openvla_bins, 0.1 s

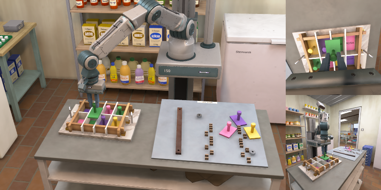R -219 43 1567, 4 84 54, -98 -8 19, 18. Base. Camera 1009, -3 -84 -54

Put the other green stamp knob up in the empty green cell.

124 132 132 127 127 128 0 128 128 128
